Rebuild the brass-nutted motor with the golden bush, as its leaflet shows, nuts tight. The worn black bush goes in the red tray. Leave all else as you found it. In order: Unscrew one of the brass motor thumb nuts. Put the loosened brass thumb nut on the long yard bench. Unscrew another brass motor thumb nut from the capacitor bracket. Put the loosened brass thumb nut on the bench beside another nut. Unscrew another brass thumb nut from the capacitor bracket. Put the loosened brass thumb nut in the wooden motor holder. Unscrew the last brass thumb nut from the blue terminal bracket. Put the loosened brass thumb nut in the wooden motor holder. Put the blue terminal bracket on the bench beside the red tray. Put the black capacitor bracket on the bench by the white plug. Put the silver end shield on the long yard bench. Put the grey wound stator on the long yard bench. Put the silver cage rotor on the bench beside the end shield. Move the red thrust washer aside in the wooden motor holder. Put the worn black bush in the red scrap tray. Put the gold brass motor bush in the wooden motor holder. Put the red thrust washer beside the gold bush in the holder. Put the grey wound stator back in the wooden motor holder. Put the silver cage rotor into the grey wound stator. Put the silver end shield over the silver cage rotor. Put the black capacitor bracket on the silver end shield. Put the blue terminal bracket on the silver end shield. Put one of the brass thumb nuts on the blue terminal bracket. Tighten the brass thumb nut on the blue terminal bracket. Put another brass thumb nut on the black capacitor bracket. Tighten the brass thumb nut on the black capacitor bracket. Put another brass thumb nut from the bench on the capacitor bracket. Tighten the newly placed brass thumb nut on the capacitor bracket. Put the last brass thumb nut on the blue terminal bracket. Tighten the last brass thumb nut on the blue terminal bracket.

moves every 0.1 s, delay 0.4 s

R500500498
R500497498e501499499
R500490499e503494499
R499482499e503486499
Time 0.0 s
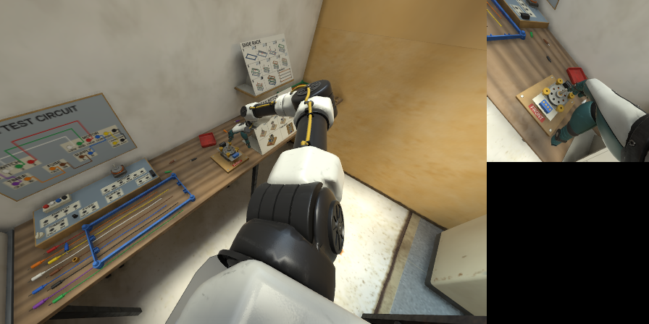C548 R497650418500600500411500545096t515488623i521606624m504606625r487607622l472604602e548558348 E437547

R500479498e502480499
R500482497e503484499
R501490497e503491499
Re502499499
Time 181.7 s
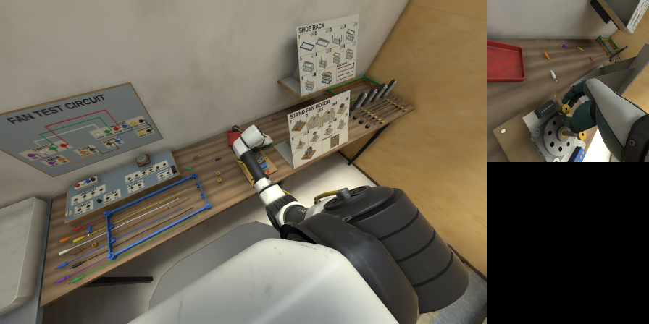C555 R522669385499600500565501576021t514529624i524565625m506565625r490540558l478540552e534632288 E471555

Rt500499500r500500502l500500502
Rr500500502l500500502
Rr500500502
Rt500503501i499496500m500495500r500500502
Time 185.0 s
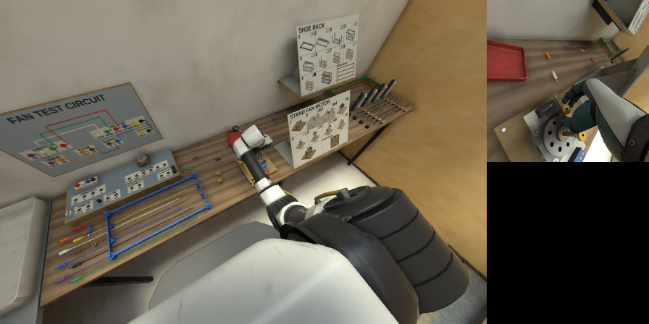C555 R522669385499600500571501570023t515528624i524566625m506566625r490541560l478540553e530630291 E471555

R500500498r500500502l500500502
Rl500500502
Rr500499501
Rt500502500i500499500m500499500r500499501l501499502
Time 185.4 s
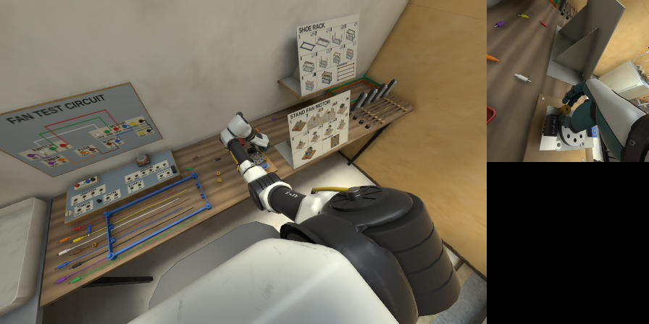C555 R522669385500600501599500513023t515528625i524566625m506566625r490541563l478539556e520620303 E471555

Rt502517495i499492498m500492497r500499500l501500501
R500501499500492500500t500504500i500497500m500497500r500500501l501500501
R500501499500469500500t502519493i499490497m499491496r500500499l500500499
R500501499500448500500t504533484i498483493m499485493r500500497l500500497
R501501498500437500500t505537481i497482493m499483492
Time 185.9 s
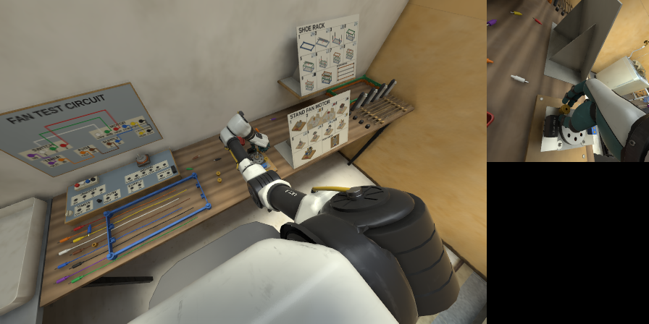C555 R522669385500600500599500513021t515529624i524565625m506566625r490540566l479539559e520620304 E471555

R501500499501436500500t503533484i497484494m500485493r500500497
R501500499501435500500t502530485i497485494m500486494r500500497l501501498
R501500500501436500500t500526488i498487495m500489495l501501498
R501500500501439500500t499521492i498490497m500492497r500500497l501501498
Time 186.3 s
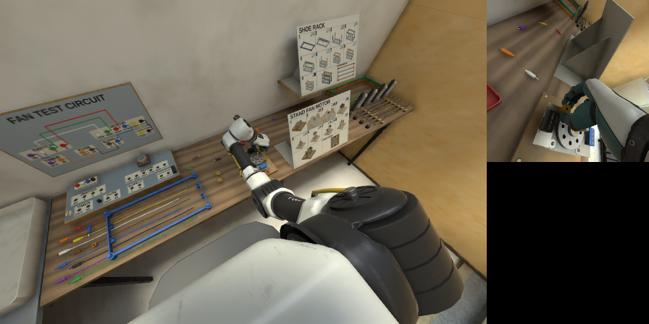C555 R522669385500600500588501547012t516535623i524561625m506561624r490540565l479539558e525627296 E471555

R500500500501444501500t498514495i499493498m500495498r500501497l500500498
R500500500500463501500t498511497i499495499m501497499l500500498
R500500500500483501500t497508497i499496498m501498499r500501498
R499500500t497507498i499496499r500501498l500501499
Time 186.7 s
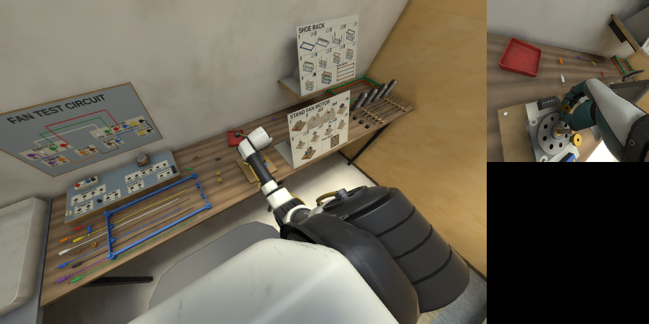C555 R522669384500600500520500598011t517535623i524561625m505561624r490540561l479540555e543633285 E471555

Rl500501499
Rt498512496i499494498m500495498r499501499
Rt500518494i498491497m500492497r499501499
Rt500517494l500501500
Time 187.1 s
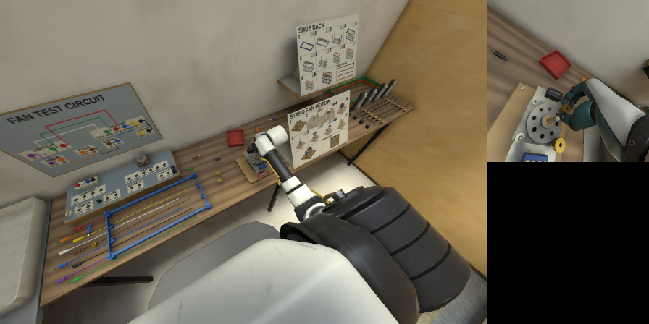C555 R522669384500600500467500594013t516534624i524562625m506562624r490541558l479540552e557630286 E471555

R500501501t500518493m500492497r500501499
hold
Rt500518494
hold
